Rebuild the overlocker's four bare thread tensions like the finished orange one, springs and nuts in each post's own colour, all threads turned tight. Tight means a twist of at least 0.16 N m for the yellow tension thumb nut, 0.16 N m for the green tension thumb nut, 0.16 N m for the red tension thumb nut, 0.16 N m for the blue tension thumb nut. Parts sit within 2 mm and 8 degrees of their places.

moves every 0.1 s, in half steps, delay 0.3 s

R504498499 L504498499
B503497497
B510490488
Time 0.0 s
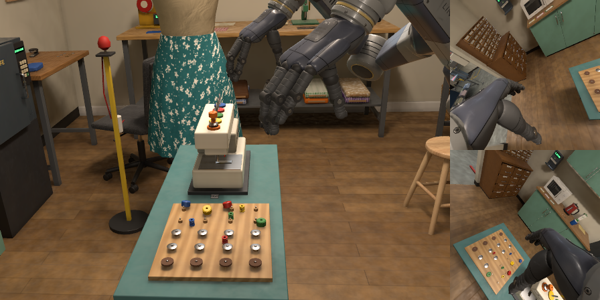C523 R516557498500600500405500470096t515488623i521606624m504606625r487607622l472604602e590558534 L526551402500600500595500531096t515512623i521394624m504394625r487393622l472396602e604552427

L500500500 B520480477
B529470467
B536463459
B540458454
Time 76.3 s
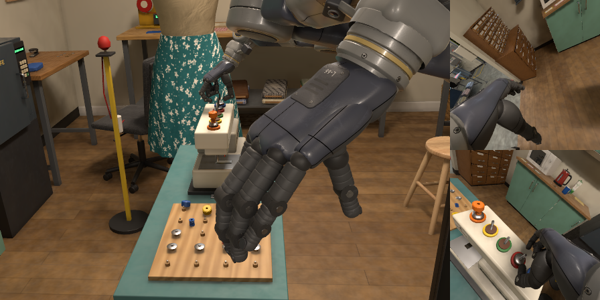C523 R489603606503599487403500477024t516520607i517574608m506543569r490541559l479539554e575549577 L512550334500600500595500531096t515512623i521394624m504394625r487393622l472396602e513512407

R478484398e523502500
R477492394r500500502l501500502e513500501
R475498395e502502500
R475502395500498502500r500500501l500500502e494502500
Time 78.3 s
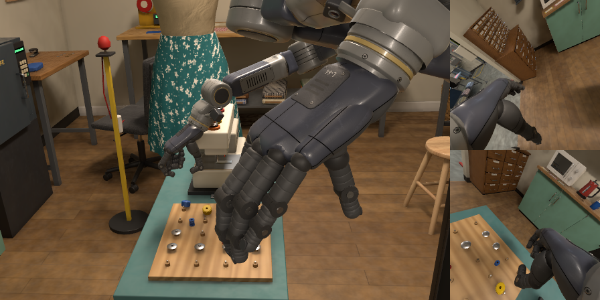C523 R465632512504599488404501472024t517520606i517574608m506543575r490540566l479539559e554564565 L512551334500600500595500531096t515512623i521394624m504394625r487393622l472396602e513512407

R489570447e469534450
R496562466e478524460
R499546486
R501532496
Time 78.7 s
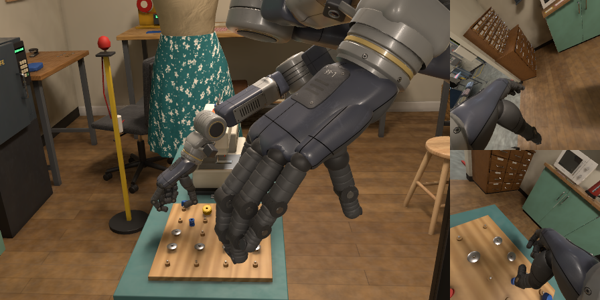C523 R461650496504599488404501472024t517520606i517574608m506543575r490540566l479539559e546573554 L512550333500600500595500531096t515512623i521394624m504394625r487393622l472396602e513512407

R500516502
hold
R502498500
hold
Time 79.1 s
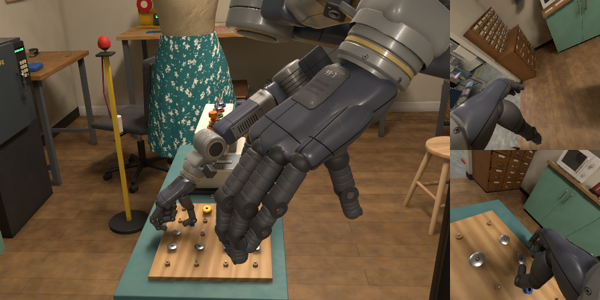C523 R461657495504599488404500472024t517520606i517574608m506543575r490540566l479539559e544576550 L512551333500600500595500531096t515512623i521394624m504394625r487393622l472396602e513512407

Rt500501500i500498500
R502506500t500504500i500495500
R502514500
R504512499t500504500i500495500
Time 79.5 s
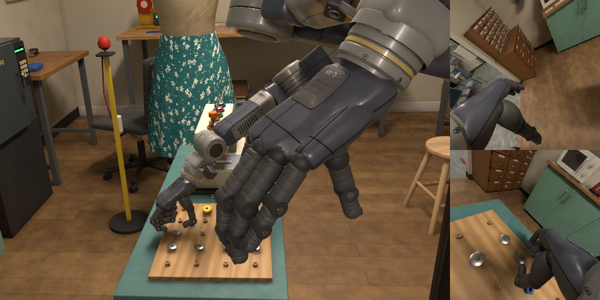C523 R461657495504599488404500472024t517520606i517574608m506543575r490540566l479539559e544576550 L512551333500600500595500531096t515512623i521394624m504394625r487393622l472396602e513512407

Ri500495500
Rt501502500i501495500
Rt501502500i501495500
Rt501503500i501495500
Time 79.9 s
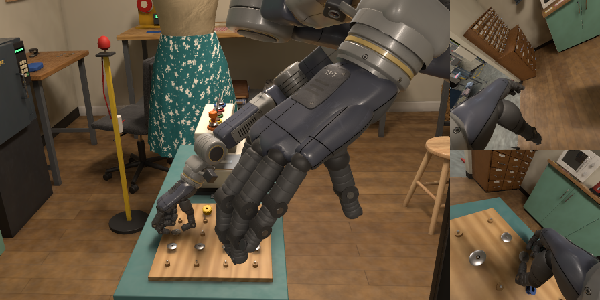C523 R461659495504599488404500472016t517525606i517567608m506543575r490540566l479539559e544577549 L512551333500600500595500531096t515512623i521394624m504394625r487393622l472396602e513512407

Rt500503500i500495500
Rt499500500i500499500
Rt500504498i501496497m500500498r500500499l500500499
R502496500t500507497i501493496m500500497r500500497l501500497
R502490500t501509496i502491495m500500497
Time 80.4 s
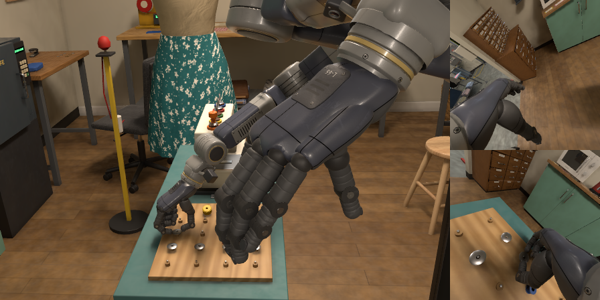C523 R461659495504599488404500472012t517527607i518563608m506543575r490540566l479539559e544577549 L512550333500600500595500531096t515512623i521394624m504394625r487393622l472396602e513512407

R500480500t500507497i501491496m500500497r500500497l501501497
R502468500t500504497i501494497m500500497r500500497l501501497
R503450505t499502498i500495498m500500497r500500497
R506436515i501495498m500500497r500500497l500500498e504470532
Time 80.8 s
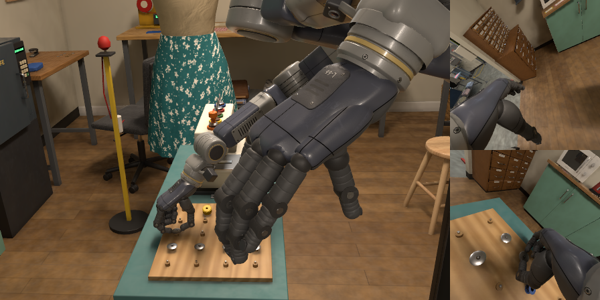C523 R461657495504599488404500472011t518528607i518563608m506543571r490540563l479539556e545577550 L512551333500600500595500531096t515512623i521394624m504394625r487393622l472396602e513512407

R509422529500498500500m500500497r500500497l500500498
R513414544m500500497r500501498
R517410551t499503498i501493497m500500497r500501498l500501499
R518410553500498498500t499505497m500501498l500501499e526448547
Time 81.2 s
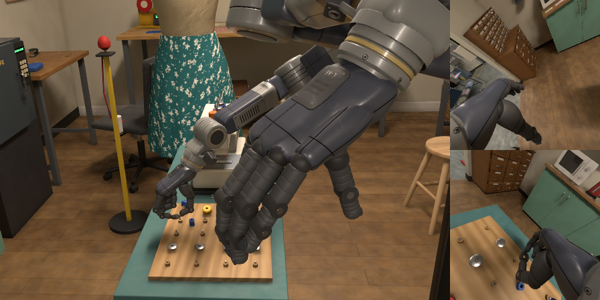C523 R462644498503599488404500472011t518528607i518564608m506544567r490540559l479540553e547571556 L512551333500600500595500531096t515512623i521394624m504394625r487393622l472396602e513512407

R518412555i501492496m500501498r499501499e525446543
R517414558500498500500t500506496i502491495r499501499l500501499e530452538
R518418562500496500500t500507496i502490495m500501499e536456534
R521422567r500501499e539458531
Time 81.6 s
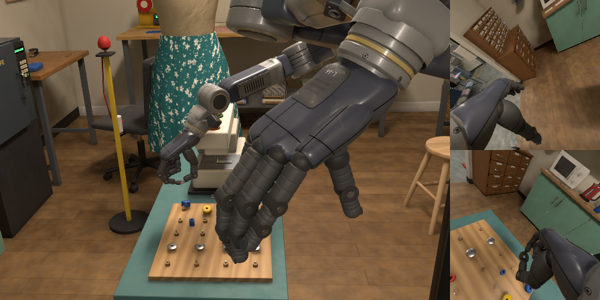C523 R465625510504599488404500471011t518528607i518564608m506544564r490541557l479541552e553561567 L512550334500600500595500531096t515512623i521394624m504394625r487393622l472396602e513512407

R523428575t499507496e542464527
R524436580500498498500r500501499e545474522
R526448586e544480518
R525458591500498500500e543484514
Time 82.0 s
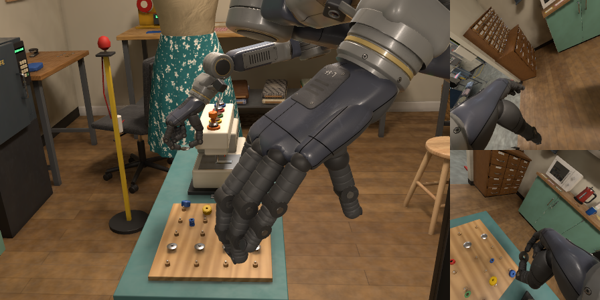C523 R469608525504599488405500469011t518528607i518564608m506545563r490542556l478542551e563552574 L512550334500600500595500531096t515512623i521394624m504394625r487393622l472396602e513511407

R526466595500496500500t499506496e542490510
R528476596t498503498i501493497e534496506
R529486600t498502498i501495497e534500504
R529492600500498500500e525502502
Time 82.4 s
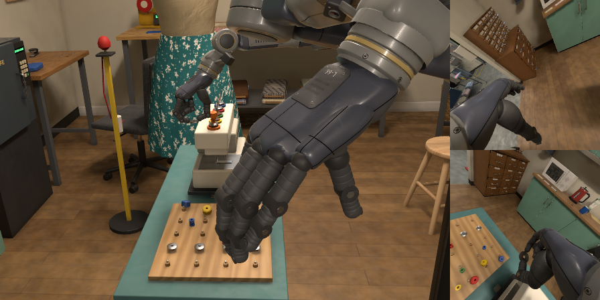C523 R475598545504599488406500467011t518528607i518564608m506545563r490543556l478542551e573548577 L512550334500600500595500531096t515512623i521394624m504394625r487393622l472396602e513512407

R529496600e516506500
R529500598500498500500m500500501e510504499
R529502598e504498501
R529502598e496494501
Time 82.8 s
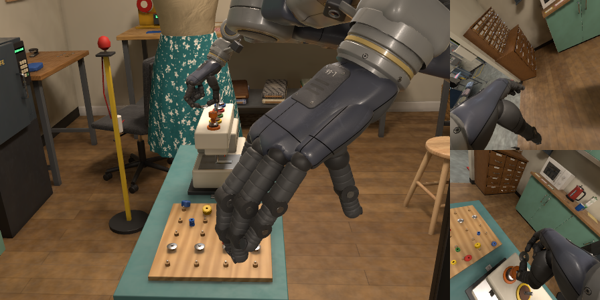C523 R481596567504599488406500466011t517528607i518564608m506545563r490543556l478542551e580549578 L512550334500600500595500531096t515512623i521394624m504394625r487393622l472396602e513512407

R524506580502498500500
R519512557
R512516530i501494498
R504516509
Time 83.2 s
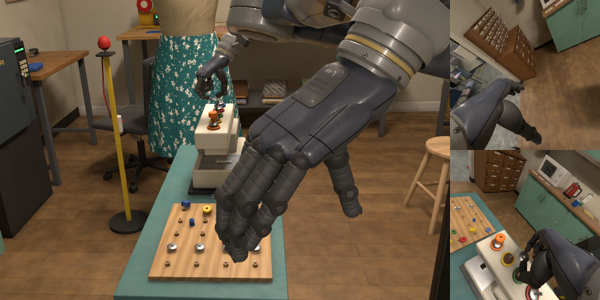C523 R487597588504599488406500465012t517528607i518564608m506545564r490543556l478542551e580549578 L512550334500600500595500531096t515512623i521394624m504394625r487393622l472396602e513511407

R502510500r500500501
Rt500502498
hold
hold
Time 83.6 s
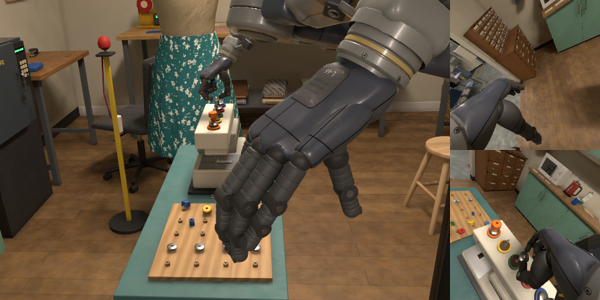C523 R488601592505599488406500465011t517528607i518564608m506545564r490543556l478542551e579550577 L512550334500600500595500531096t515512623i521394624m504394625r487393622l472396602e513512407

hold
R503500495
R503502495
R503506495
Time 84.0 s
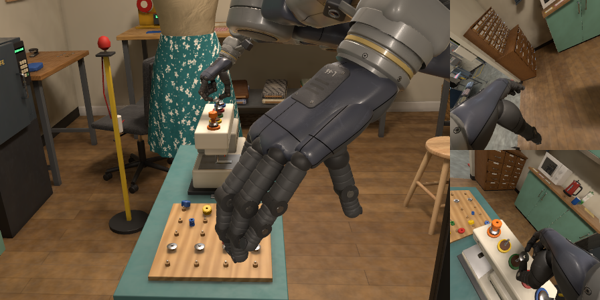C523 R488601592505599488406500465011t517528606i518564608m506545564r490543557l478542551e579550577 L512550334500600500595500531096t515512623i521394624m504394625r487393622l472396602e513512407

R503508497
R503508497
R502508500
R502510500
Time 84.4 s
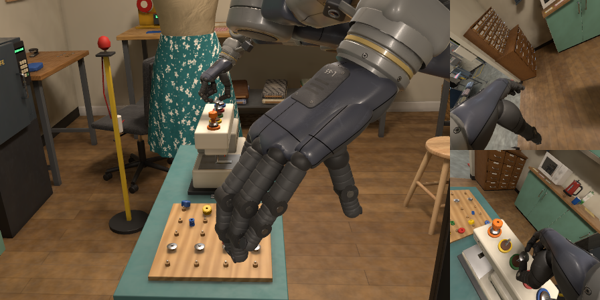C523 R488602592505599488406500465011t517528606i518564608m506545564r490543557l478542551e579551577 L512550334500600500595500531096t515512623i521394624m504394625r487393622l472396602e513512407

R501510498
R501510498
R503508497
R503508497
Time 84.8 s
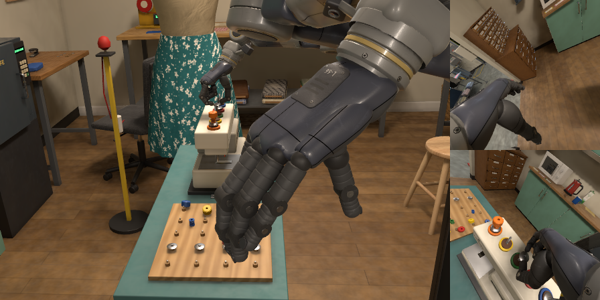C523 R488605592505599488406500465011t517528606i518564608m506545564r490543557l478542551e579552577 L512550334500600500595500531096t515512623i521394624m504394625r487393622l472396602e513512407

R501508498
R501510498
R501510498
R501510498e496498501
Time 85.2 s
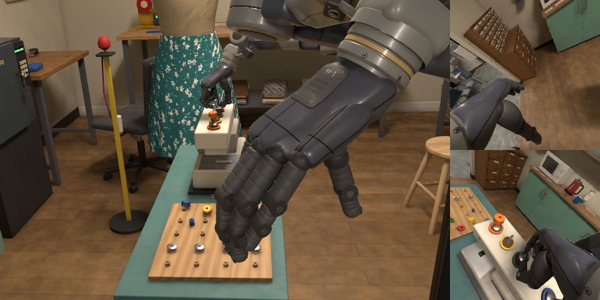C523 R488607592505599488406500465011t517528606i518564608m506545564r490543557l478542551e578554576 L512550334500600500595500531096t515512623i521394624m504394625r487393622l472396602e513512407

R501508498
R504506499
R503504497
hold
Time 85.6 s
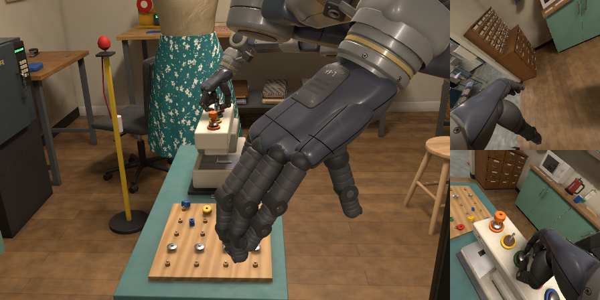C523 R488610592505599488406500465011t517528606i518564608m506545564r490543557l478542551e578554576 L512550334500600500595500531096t515512623i521394624m504394625r487393622l472396602e513512407

hold
Rt500501500i501495498
R501496498i500498499
R501492498t500499500i500501500
